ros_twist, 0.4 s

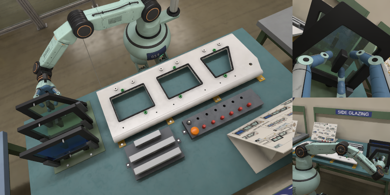R 235 -675 134, 100 -2 0, -2 -100 0, 45, tips 0 -31 147, 26 15 147, -26 15 147. Base. Camera 809 -328 866, -46 11 -88, 43 90 -11

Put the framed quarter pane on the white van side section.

twist: {linear: {x: 0.000, y: 0.000, z: 0.000}, angular: {x: 0.00, y: 0.00, z: 0.00}}
gripper: {position: 0.017}
thumb: {thumb_x: 0.000, thumb_y: 0.033, thumb_z: 0.001}
index: {index_x: -0.031, index_y: -0.017, index_z: -0.002}
middle: {middle_x: 0.031, middle_y: -0.017, middle_z: -0.002}
cmd_vel: {linear: {x: 0.000, y: 0.000}, angular: {z: 0.000}}
